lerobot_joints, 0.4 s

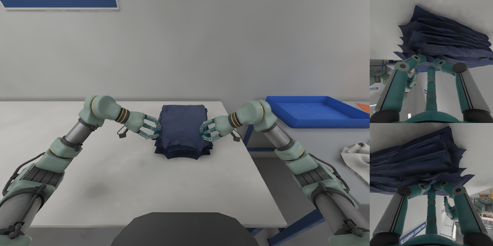R joints 58 35 -38 106 -132 96 76, 562 -93 110, 33 64 -69, -69 67 29, 9, tips 0 -11 146, 12 8 147, -10 6 147. L joints 59 40 -36 104 -126 97 71, 564 135 128, 32 -64 -69, 69 66 -30, 15, tips 0 12 147, 20 -9 150, -10 -6 147. Torso joints 264. Base. Head 0 36. Camera 113 0 496, 81 0 -59, 0 -100 0
{"right_j1.pos": 57.9, "right_j2.pos": 34.8, "right_j3.pos": -38.1, "right_j4.pos": 105.7, "right_j5.pos": -131.9, "right_j6.pos": 95.6, "right_j7.pos": 75.9, "right_grip.pos": 6, "right_thumb_x.pos": 0.0, "right_thumb_y.pos": -10.8, "right_thumb_z.pos": 146.2, "right_index_x.pos": 12.1, "right_index_y.pos": 7.7, "right_index_z.pos": 147.2, "right_middle_x.pos": -10.1, "right_middle_y.pos": 6.4, "right_middle_z.pos": 146.7, "left_j1.pos": 59.3, "left_j2.pos": 39.6, "left_j3.pos": -36.2, "left_j4.pos": 103.7, "left_j5.pos": -126.2, "left_j6.pos": 96.8, "left_j7.pos": 71.0, "left_grip.pos": 11, "left_thumb_x.pos": 0.0, "left_thumb_y.pos": 12.5, "left_thumb_z.pos": 146.5, "left_index_x.pos": 20.0, "left_index_y.pos": -9.2, "left_index_z.pos": 150.3, "left_middle_x.pos": -10.4, "left_middle_y.pos": -6.0, "left_middle_z.pos": 146.9, "t1.pos": 264.3, "forward.pos": 0.0, "left.pos": 0.0, "turn_left.pos": 0.0, "pan.pos": 0.1, "tilt.pos": 35.6}

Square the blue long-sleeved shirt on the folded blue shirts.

{"right_j1.pos": 58.5, "right_j2.pos": 34.1, "right_j3.pos": -38.6, "right_j4.pos": 103.5, "right_j5.pos": -131.9, "right_j6.pos": 95.2, "right_j7.pos": 74.8, "right_grip.pos": 9, "right_thumb_x.pos": 0.0, "right_thumb_y.pos": -13.8, "right_thumb_z.pos": 147.2, "right_index_x.pos": 14.3, "right_index_y.pos": 7.0, "right_index_z.pos": 148.5, "right_middle_x.pos": -9.9, "right_middle_y.pos": 6.4, "right_middle_z.pos": 146.7, "left_j1.pos": 61.9, "left_j2.pos": 36.6, "left_j3.pos": -37.8, "left_j4.pos": 104.7, "left_j5.pos": -128.5, "left_j6.pos": 97.9, "left_j7.pos": 74.9, "left_grip.pos": 6, "left_thumb_x.pos": 0.0, "left_thumb_y.pos": 12.4, "left_thumb_z.pos": 146.4, "left_index_x.pos": 11.4, "left_index_y.pos": -5.9, "left_index_z.pos": 146.8, "left_middle_x.pos": -10.3, "left_middle_y.pos": -6.0, "left_middle_z.pos": 147.0, "t1.pos": 264.3, "forward.pos": 0.2, "left.pos": 0.0, "turn_left.pos": 0.0, "pan.pos": 0.1, "tilt.pos": 35.6}
